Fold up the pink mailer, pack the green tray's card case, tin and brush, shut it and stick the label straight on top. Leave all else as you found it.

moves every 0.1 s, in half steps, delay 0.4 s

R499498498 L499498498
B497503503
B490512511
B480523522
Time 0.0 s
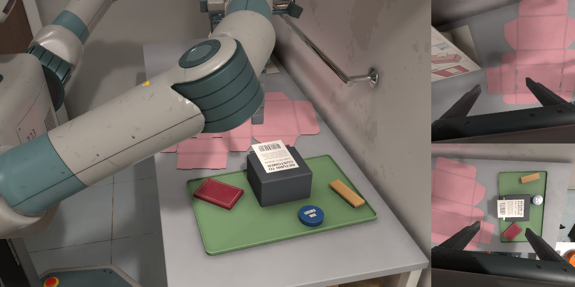C535 R513618455500600500506500400128e494562373 L494632569500600500506500400128e412579586

B471533532
B464540539
L496496501 B460544542
B460544543
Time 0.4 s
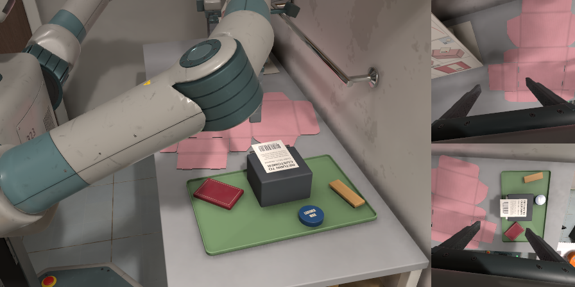C535 R512619458499600500507500400128e493562377 L491632571499600500508500400128e408579588

B463541540
L502496494 B469534534
B478525525
B488514514
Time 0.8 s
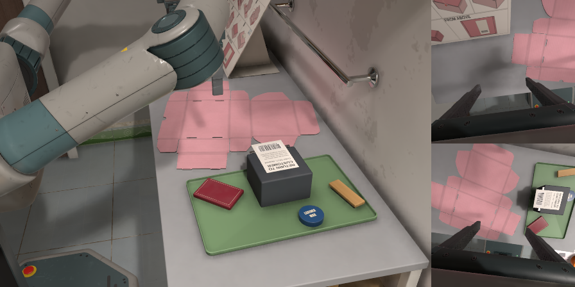C535 R491618488500600500518500402128e481562404 L458633599500600500518500402128e374579606

hold
hold
hold
hold
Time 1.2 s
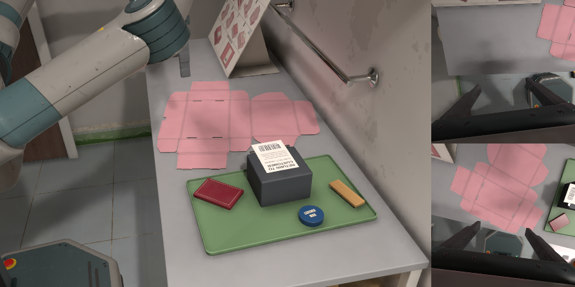C535 R468618515500600499528499404128e469562428 L424632621500600500529499404128e342579618

hold
hold
hold
hold
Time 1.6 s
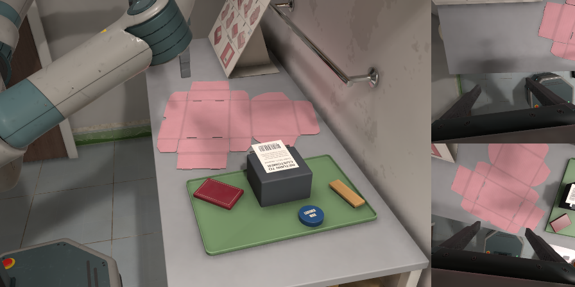C535 R469618514500600500529500404128e468563430 L424632620500600500529500404128e340579619

R519524499499506502500 L508508457503528497500
R539552501500514506500 L517520416505556495500
R558574502500520508500 L527528381508578494500
R566582500500522508495 L530530369510586493494e528486495
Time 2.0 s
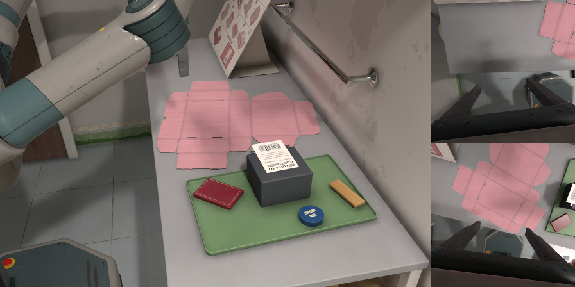C535 R468618515500600500529500404128e468562430 L423632621500600500529500404128e339579619

R566582500500522508500 L532530366510588493500e537482494
R564580501500520508496 L530532365508588492492e541480493
R564580501500520508500 L530532365508588492500e550480491
R566582500500520506497 L530532365507588491496e558478487
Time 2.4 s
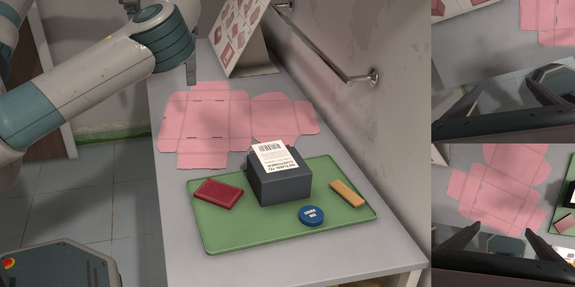C535 R475626515496600499521500402128e470567431 L427636608503600503499503400128e341579619

R565582499500522506500 L530532365507588491500e564478485
R560580500500520506494 L530530365508588492497e573478483
R550578499500518506500 L530532365508590492500e583478478
R537576500499512504500 L532532366508590492496e591480473
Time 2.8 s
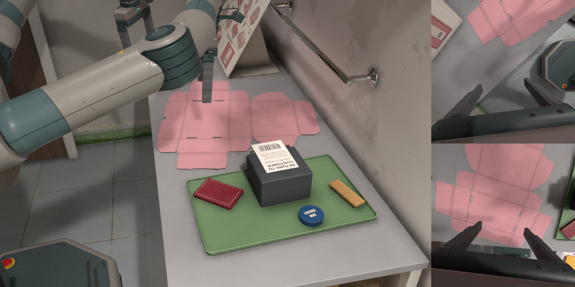C535 R486640516491600499509500400116e472577433 L432641586509599506451510413114e348576618

R523572498499508502500 L532532366507588491500e594482468
R513566499 L530536369507586491492e597488465
R504562499 L526554387506574493500
R501556498 L520572408505560495500
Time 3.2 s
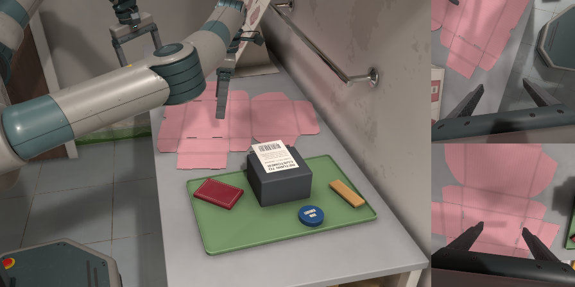C535 R495654516486599500498500400110e474587436 L437647565516599505416517448107e359572615

R499540498 L512562443503538497500
L504536470
hold
hold
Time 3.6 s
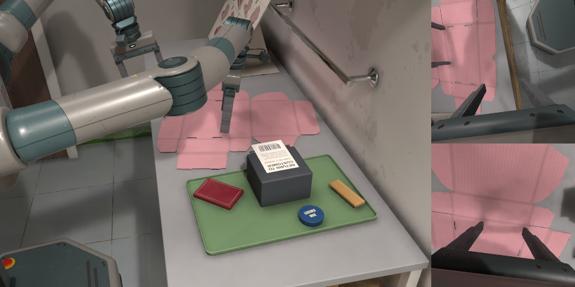C535 R498665516485599500496500400110e474594437 L442654545521598501403521492100e375569609

L502500499
hold
hold
R499520498 L501504498
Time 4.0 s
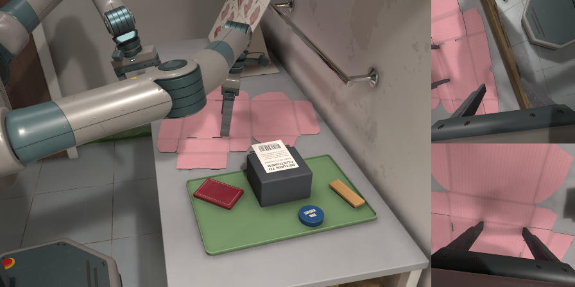C535 R498667516486599500496500400110e474596437 L443661540522597500403522505100e383572607

R495520496 L501510498
R475520493 L501514498
R451520490 L501516498
R425520485 L501514498
R411522483 L499514498
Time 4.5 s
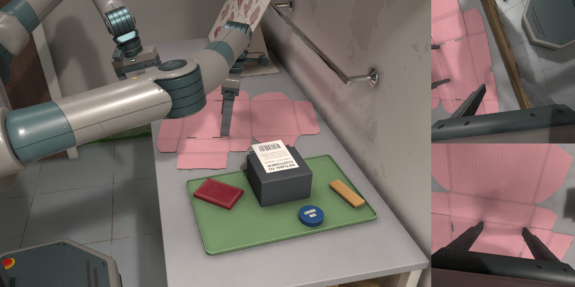C535 R498667516486599500496500400110e474596437 L443661540523597499403523504100e383572607

R409520485 L501514498
R410520487 L501514498
R411520485e507506475 L501514498
R413520486e506506479 L501514498
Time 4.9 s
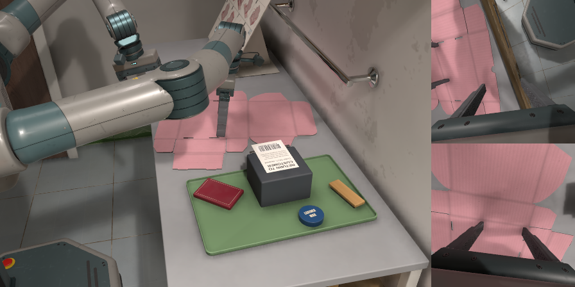C535 R494667516488599500496500400110e476595434 L444664540522597499403522505100e384573608

R433520487e505508483 L501510498
hold
hold
hold
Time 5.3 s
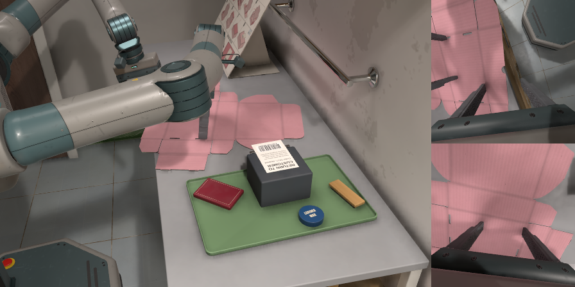C535 R483667514489599500496500400110e477593429 L444666540522597499403522504100e385575608

hold
R487520496
hold
R487520496 L499496498
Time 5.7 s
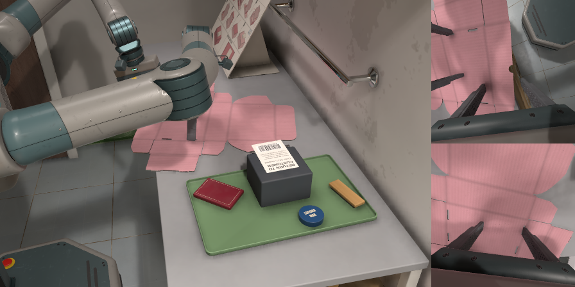C535 R474667512489599500496500400110e477591427 L444668539522597499403522504100e385576608

hold
hold
L499498498
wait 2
R487494496
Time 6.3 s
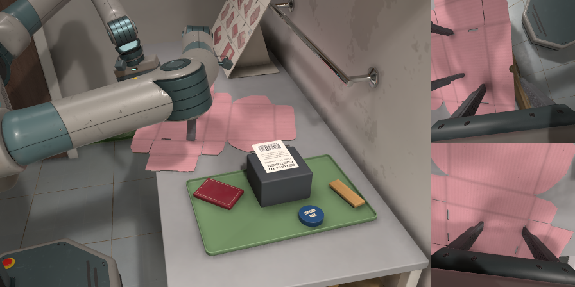C535 R474667512488599500496500400110e477591427 L444668539522597499403522504100e385576608

R488472499501502504500
R495466509501508504500
R509468519501514502500
R510498517
R506526510 L502498499
R501538502 L517498499500508500500
R499538498 L534498497500514500500e514498494
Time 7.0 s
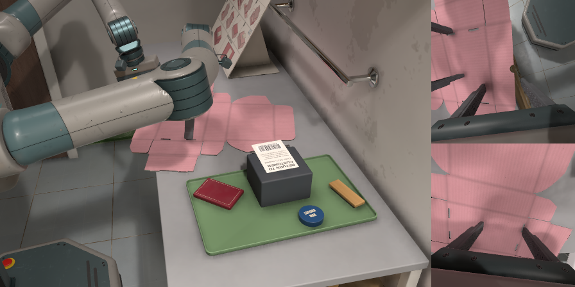C535 R473664513487599501495500400110e477590427 L444668539522597499403522504100e385576608

R499524498 L538498496e520498489
L534496497e517494490
L524488496
L521472500
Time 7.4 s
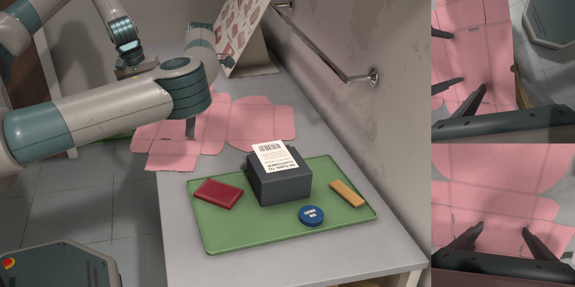C535 R474666515486599501490500401110e477592429 L444668539522597499403522505100e385576607

L521458500
L526448503
L534442505
L542440507
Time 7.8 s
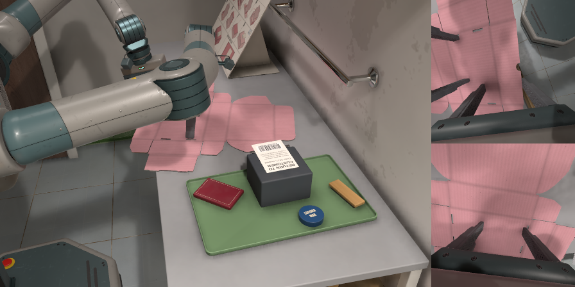C535 R474667515487599502489500401110e477592429 L449667539521598498403521511102e388575606

R494522498501498502500 L546444507497500495500
L546454505498500491489
L546472500497500487500
L548488499499500481476e502500499
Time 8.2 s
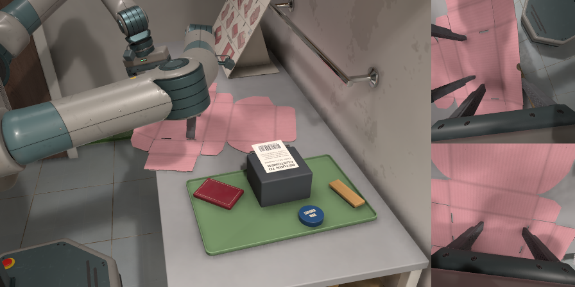C535 R475667515487599501488500401110e477592430 L452660540521598498403521511101e387571605

R493520496 L547506496498500477500
L545520496499500475482
L543530493498500477500
L541532495499498481492
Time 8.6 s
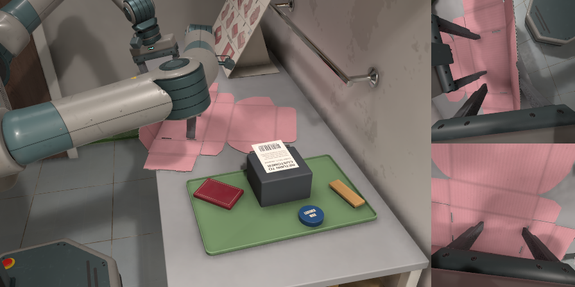C535 R475667515487599502488500401110e477592430 L459653541524597497404524511091e387569604

L530528496
L517512499
L492492506499500502500
L467476516500500508500
